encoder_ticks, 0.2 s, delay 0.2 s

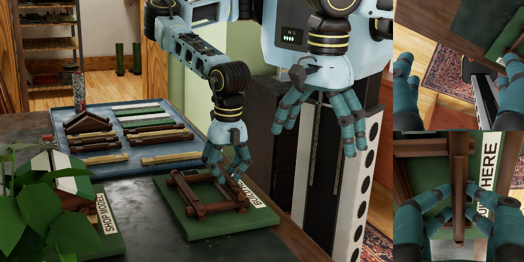R joints 85 15 -105 95 84 -75 -71, 416 2 63, -1 -1 -100, -88 47 0, 14, tips 19 -15 130, 19 16 131, -19 15 130, -19 -15 130. L joints 101 52 -91 92 -83 97 -50, 508 265 254, 0 0 -100, 0 -100 0, 112, tips 19 66 131, 19 -66 131, -19 -66 131, -19 66 131. Torso joints 695. Base. Camera 1165 617 527, -68 -64 -35, -69 72 1
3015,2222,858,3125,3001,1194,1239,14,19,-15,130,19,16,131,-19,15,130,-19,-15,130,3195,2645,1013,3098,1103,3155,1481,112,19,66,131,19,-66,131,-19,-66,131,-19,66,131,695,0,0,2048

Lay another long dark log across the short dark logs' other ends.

3011,2218,854,3118,2993,1202,1225,0,19,-4,126,19,-2,124,-19,-1,124,-19,0,124,3195,2645,1013,3097,1103,3155,1481,112,19,66,131,19,-66,131,-19,-66,131,-19,66,131,695,0,0,2048
